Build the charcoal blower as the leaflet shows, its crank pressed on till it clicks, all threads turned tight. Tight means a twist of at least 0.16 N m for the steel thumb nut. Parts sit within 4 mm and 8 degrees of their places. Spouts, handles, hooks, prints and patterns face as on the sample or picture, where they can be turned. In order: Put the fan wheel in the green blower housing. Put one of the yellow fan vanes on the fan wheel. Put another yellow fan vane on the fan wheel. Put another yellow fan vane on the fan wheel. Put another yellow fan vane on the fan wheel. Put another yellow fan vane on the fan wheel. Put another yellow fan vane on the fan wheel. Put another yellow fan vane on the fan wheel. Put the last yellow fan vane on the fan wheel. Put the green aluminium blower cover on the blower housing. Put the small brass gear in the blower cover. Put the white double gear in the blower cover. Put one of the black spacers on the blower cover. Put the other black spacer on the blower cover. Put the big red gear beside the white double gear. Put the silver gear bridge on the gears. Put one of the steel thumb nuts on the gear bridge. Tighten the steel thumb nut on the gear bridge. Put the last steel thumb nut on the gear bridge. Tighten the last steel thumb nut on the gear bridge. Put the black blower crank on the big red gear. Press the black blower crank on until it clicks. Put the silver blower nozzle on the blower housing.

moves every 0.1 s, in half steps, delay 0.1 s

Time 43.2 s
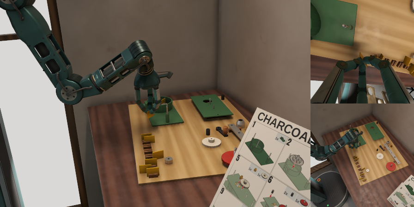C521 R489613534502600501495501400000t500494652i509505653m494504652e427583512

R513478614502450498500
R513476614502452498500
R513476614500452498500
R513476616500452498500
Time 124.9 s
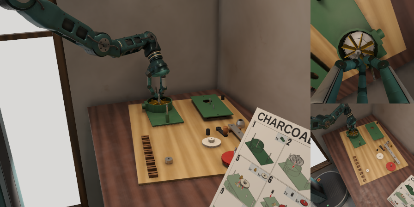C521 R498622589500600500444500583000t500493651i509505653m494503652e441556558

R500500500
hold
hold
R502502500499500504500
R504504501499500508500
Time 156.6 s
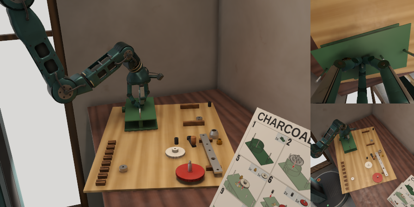C521 R477622563499600497434497425003t500490652i508505652m492505652e413587521

R500500500t500494500i505503500m495503500
R500492500t500492500i507504500m493504500
R500482500t500492500i505503500
R500476500t500497500m497502500
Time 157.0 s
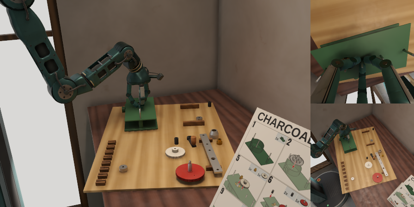C521 R477622563499600497434497425012t500485652i512507652m487507652e413587521

R500476500
hold
Rm501500500
hold
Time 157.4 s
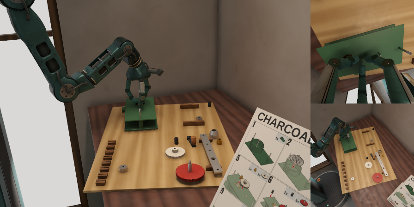C521 R477617563499600497434497425019t500482652i515509652m485509652e414587522

hold
R500492500t500498500i502501500m498501500
R500486498
R505480495500502500500
R512478490500506498500
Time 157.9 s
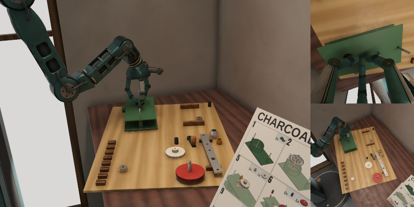C521 R477616563499600497434497425022t500480652i517510652m484510652e415587522

R524478480500510498500
R536482468500514498500
R551492455501520496500
R562502442501526496500
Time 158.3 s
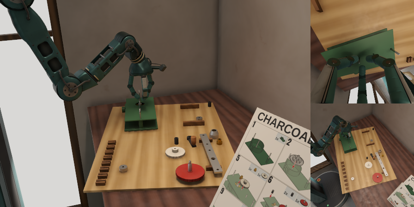C521 R483612558500600498428498431023t500480652i517510652m483510652e419586521

R573512434503528496500
R581518428501530494500
R583522424501530492500
R583524424501530492500
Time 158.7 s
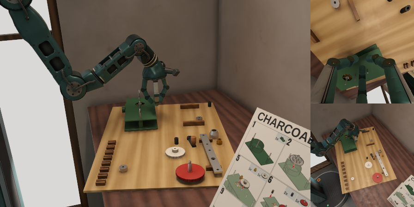C521 R497614546502600499416501445023t500480652i517510652m483510652e424584519

R585524426501528492500
R585524426501526494500
R585522424503526494500
R585522424503524493500
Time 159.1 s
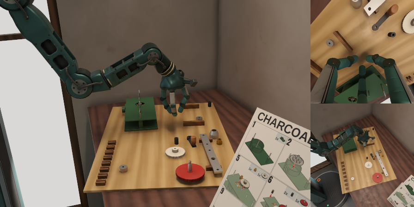C521 R517619528506600500406506466023t500480652i517510652m483510652e435579514

R583524424503522493500
R583524426501522492500
R578520431501520492500
R573518436503518494500
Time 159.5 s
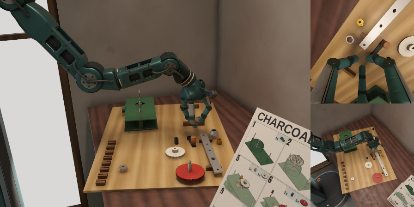C521 R534624512510599500402510482023t500480652i517510652m483510652e447571508

R561516448503514494500
R550512459501512494500
R534510472501508496500
R522506482500504498500
